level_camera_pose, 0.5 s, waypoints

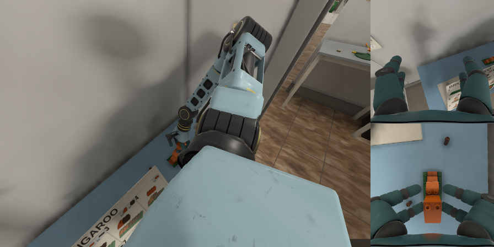R -43 613 351, -26 93 -26, -70 0 71, 33, tips 19 -25 110, 19 25 110, -19 21 109, -19 -21 109. L -435 276 -149, -37 58 73, 88 -1 47, 112, tips 19 66 131, 19 -66 131, -19 -66 131, -19 66 131. Base. Head -67 50. Camera 713, 0 76 65, 100 0 0
R489653338474593474430500571033t500500500i500500500m500500500r500500500 L391569213463558573588499547112t500500500i500500500m500500500r500500500 B500500500 E500500

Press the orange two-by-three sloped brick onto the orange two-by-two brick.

R489653338474593474430500571038t500498501i500503501m500496500r500504500 L391569213462558572588499547112 E501500
